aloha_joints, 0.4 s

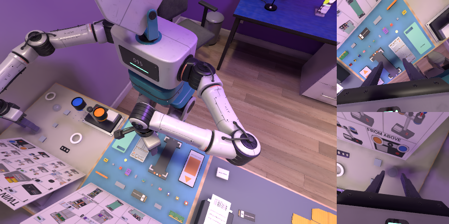R joints 94 36 -107 47 -78 82 -9, 608 -377 46, 0 0 -100, 32 -95 0, 59. L joints 98 54 -82 126 -78 99 -130, 351 200 147, 0 0 -100, -39 -92 0, 72. Torso joints 303. Base. Camera 495 387 826, -41 -27 -87, -58 81 2
[1.706, 0.934, -1.435, 2.197, -1.361, 1.719, -2.261, 0.56, 1.647, 0.632, -1.863, 0.827, -1.354, 1.431, -0.156, 0.46, 0.303, 0.000, 0.000, 0.000]

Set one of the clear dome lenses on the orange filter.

[1.706, 0.933, -1.435, 2.195, -1.361, 1.720, -2.261, 0.56, 1.630, 0.633, -1.864, 0.829, -1.358, 1.409, -0.153, 0.46, 0.303, 0.000, 0.000, 0.000]
